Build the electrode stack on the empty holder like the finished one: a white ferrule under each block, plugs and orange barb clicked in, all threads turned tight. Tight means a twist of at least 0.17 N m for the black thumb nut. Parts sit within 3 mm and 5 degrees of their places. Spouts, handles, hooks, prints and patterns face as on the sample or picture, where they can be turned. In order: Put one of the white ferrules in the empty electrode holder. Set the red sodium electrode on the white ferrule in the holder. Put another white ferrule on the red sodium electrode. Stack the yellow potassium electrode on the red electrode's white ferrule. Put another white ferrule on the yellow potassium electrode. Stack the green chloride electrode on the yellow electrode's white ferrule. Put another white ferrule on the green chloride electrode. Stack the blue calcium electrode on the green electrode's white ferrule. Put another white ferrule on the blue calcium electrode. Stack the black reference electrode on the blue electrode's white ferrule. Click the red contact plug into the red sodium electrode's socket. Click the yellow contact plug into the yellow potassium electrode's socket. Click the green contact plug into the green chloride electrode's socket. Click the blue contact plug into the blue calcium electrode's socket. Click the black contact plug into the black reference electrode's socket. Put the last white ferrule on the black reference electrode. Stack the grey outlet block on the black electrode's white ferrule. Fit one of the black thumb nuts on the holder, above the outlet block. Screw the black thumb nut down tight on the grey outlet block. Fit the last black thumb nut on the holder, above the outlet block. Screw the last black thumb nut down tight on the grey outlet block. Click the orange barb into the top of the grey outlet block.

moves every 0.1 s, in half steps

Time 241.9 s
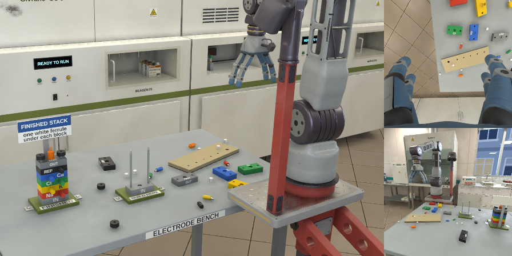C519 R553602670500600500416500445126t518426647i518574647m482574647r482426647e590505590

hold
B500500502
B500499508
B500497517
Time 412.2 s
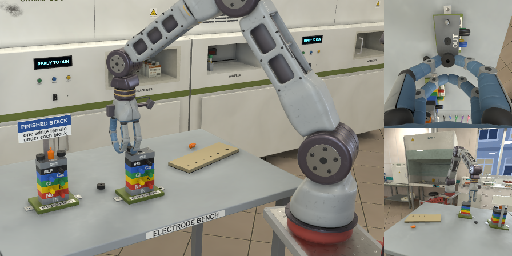C519 R456636598500600502544502410018t519484646i518517646m482506642r482494642e528524562

R495502520500624502500
R499502520500624502500
R503502520500624500500
R507502518500624500500
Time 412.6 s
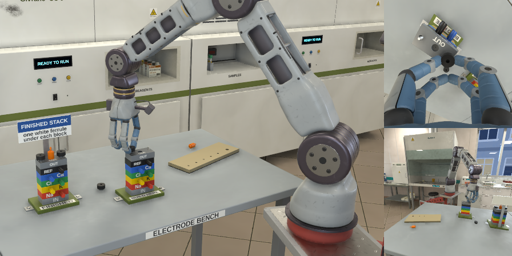C519 R456636602501600502458502409018t519483646i518517646m482506642r482494642e526525564

R511502517500624500500
R515502513500626500500
R517502509500626500500
R520502505500624500500
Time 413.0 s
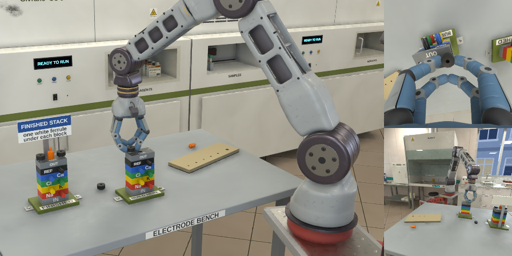C519 R459636605502600501403502477018t519483646i518517646m482506642r482494642e527525566

R520502501500624500500
R520502497500624500500
R518502493500624500500
R515502487500624500500
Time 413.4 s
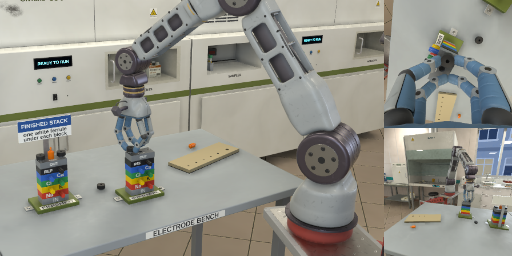C519 R463636604502600499421502561018t519483646i518517646m482506642r482494642e530524565

R513502485500626500500
R509502483500626500500
R505504480500624500500
R501502480500624500500
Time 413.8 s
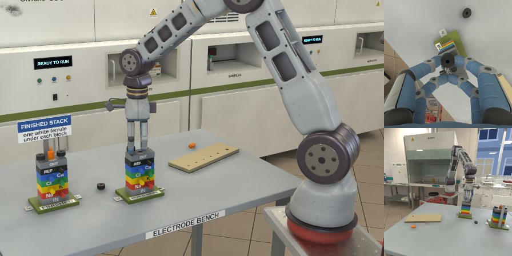C519 R465636601500600498499502600018t519483646i518517646m482506642r482494642e532522564

R497502480500624500500
R491502481500624500500
R487502483500624500500
R485502487498624500500
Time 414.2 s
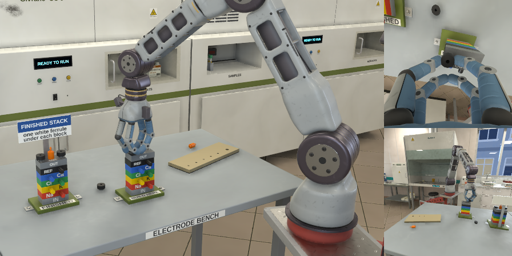C519 R463636597499600499577502564018t519483646i518517646m482506642r482494642e532521562

R483502489498624500500
R480502495500624500500
R480502499500616500500
R486502499500574500500
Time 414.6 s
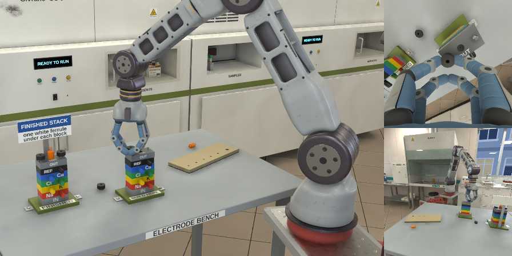C519 R460636596498600500600502492018t519483646i518517646m482506642r482494642e531522561

R494502500500530500500
hold
hold
Rt500512495i500483494m500493497r500507497
R500500500498500498500t500504498i500494498m500497499r500502499
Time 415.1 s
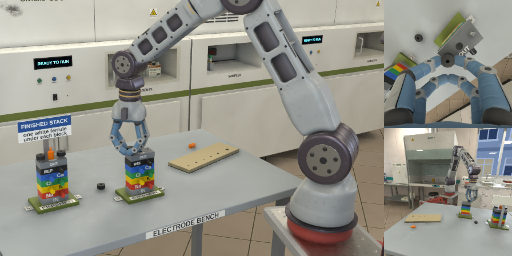C519 R459636596498600501598502479018t519483646i518517646m482506642r482494642e530522561

Rt500499500i500500501m500501500r500499500
R500502500498492500500i500501500
R508502500500450500500t500499500m500501500
R514502501500404500500i500500499m500501500r500499500
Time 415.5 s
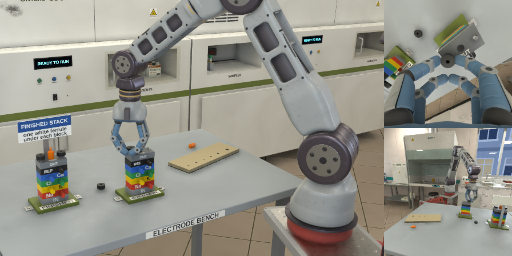C519 R460637596499600500600501502022t519481646i518519647m482507642r482493642e530522561

R518500503500382500500t500497500i500502499m500503500r500497500
R518498507500378500500t500496500i500503499m500503500r500497500
R515498511500376500500t500497500i500503500
R513500515500376500500t500499500i500501501m500506502r500494502
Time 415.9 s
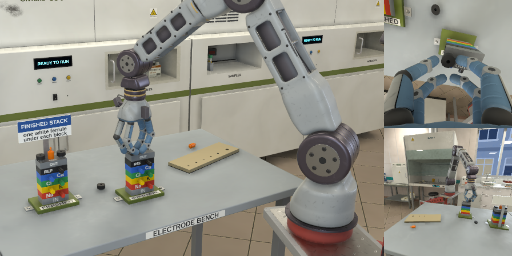C519 R463636598500600499561501579029t519477646i518522646m482510642r482490642e532521562

R509500519500378500500m500509503r500491503
R507500518500378500500m500509503r500491503
R501500518500376500500i500501500m500507502r500493502
R497500518500376500500i500501500r500496502
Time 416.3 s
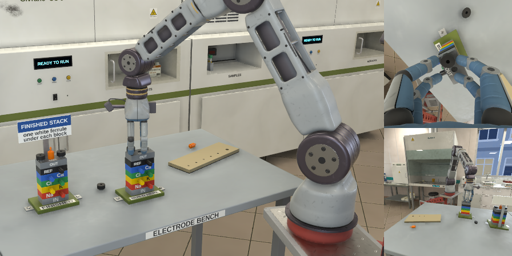C519 R464636601501600499477501597029t519477646i518522647m482520646r482480645e532522563

R493500518500376500500m500503501r500497501
R489500517500378500500
R485500513500378500500
R483500509500376500500
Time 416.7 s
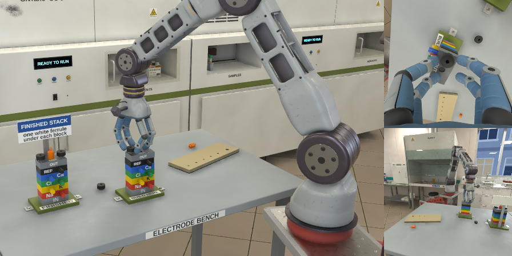C519 R462636605501600500410501544029t519477646i518523647m482522646r482478646e530524565

R482500505500376502500
R482500501500376502500
R480500497500378500500
R482500493502378500500
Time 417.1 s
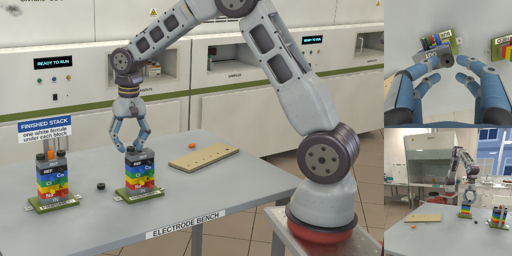C519 R458636604501600501409501458029t519477646i518523647m482522646r482478646e528525565

R485502489500376500500
R487498487500376500500
R489500483500378500500
R493498482500378500500
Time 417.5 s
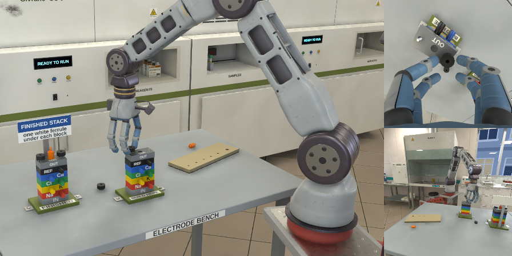C519 R455636601500600501476501403029t519477646i518523647m482522646r482478646e527525564

R499500482500376500500
R503500482500376500500
R507500482500378502500
R509502483500386500500
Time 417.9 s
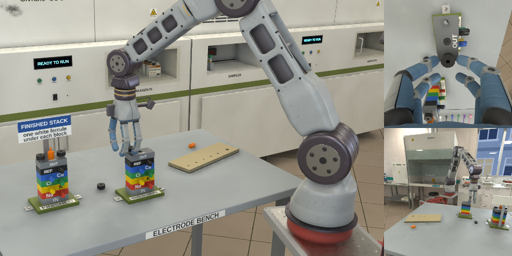C519 R456636598499600500560501420029t519477646i518523647m482522646r482478646e528524563

R507500490500426500500
hold
R500500500500496500500
hold
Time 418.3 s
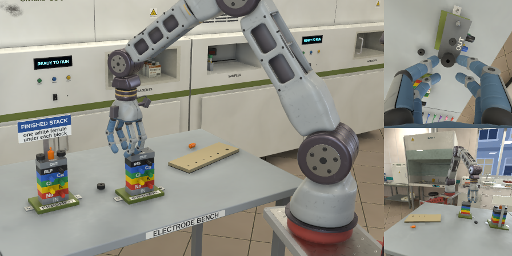C519 R457636597499600500576500435029t519477646i518523647m482522646r482478646e528524562

R500500500t500501500i500498500m500499500r500501500
Rt500504500i500495500m500495500r500504500
Rt500504500i500495500
Rt500504500i500495500m500495500r500504500
R500500500500502500500t499500500i500498499m500499500r500501500
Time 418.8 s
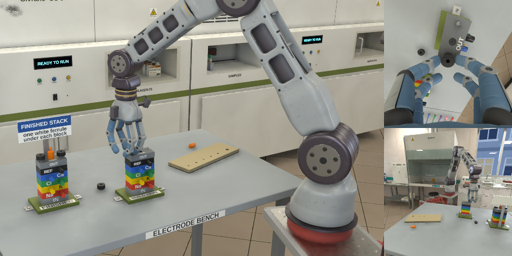C519 R457636597499600500576500435022t519481646i518519647m482517646r482481646e528524562

R500500500500504500500t500505499i500491497m500493498r500507498
R500500502500514500500t500510496i500484493m500486494r500514494
R496500508500554500500t500513495i500480492m500483493r500517493
R491500513500596500500
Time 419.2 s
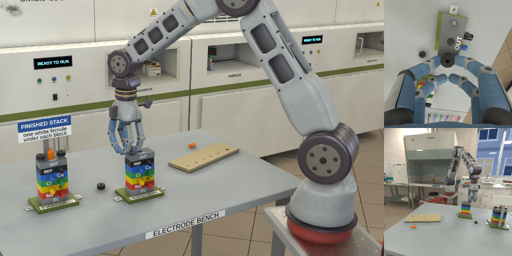C519 R456636597499600500564501423019t518482646i518517646m482506642r482493642e528524562

R493500518500618500500t500514495i500480492m500492497r500508497
R495500520500622500500
R501500520500624500500
R505500518500624500500
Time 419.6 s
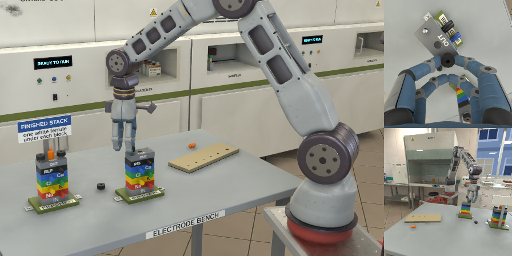C519 R455637601500600501483501402018t518483646i518517646m482505642r482494642e527525564

R509498517500622500500
R513500515500622500500
R515500511500624500500
R518500507500624500500
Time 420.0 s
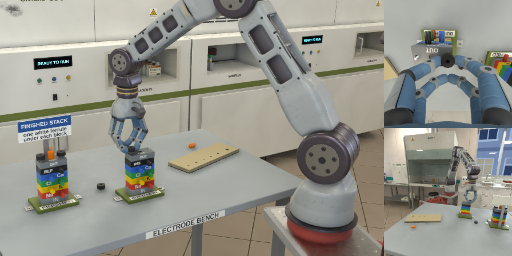C519 R458637605500600501412501452018t518483646i518517646m482505642r482494642e528525565

R518500503500624500500
R520500499500622500500
R518500495498622500500
R517500491498624500500
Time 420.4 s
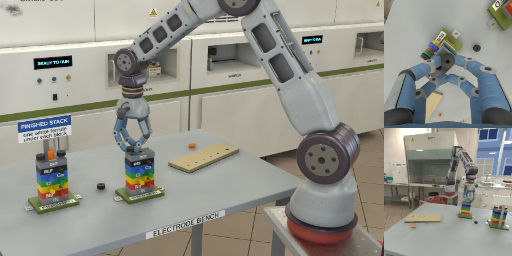C519 R462637605501600500407501537018t518483646i518517646m482505642r482494642e530524565

R515500487500624500500
R511500485500624500500
R507500482500624500500
R503500480500624500500i499480492
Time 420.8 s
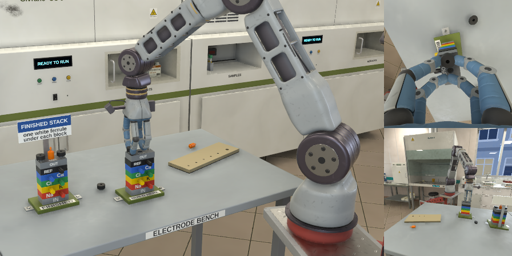C519 R464637602501600499471501596018t518483646i518517646m482505642r482494642e532522564

R499500480500622500500i499480492
R495500482500622500500i499480492
R491500483500624500500i498480492
R487500485500624500500i498480492
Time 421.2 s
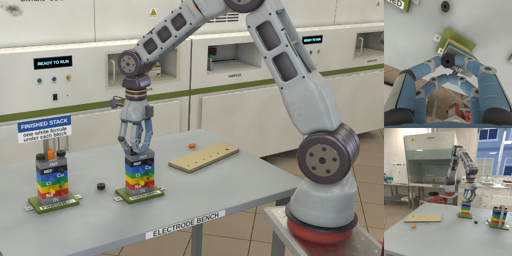C519 R464637598500600499556500583018t518483646i518517646m482505642r482494642e532521562

R485500487500622500500i498480492
R483500491500622500500i498480492
R480500497500624500500i498480492
R482500499500616500500i498480492
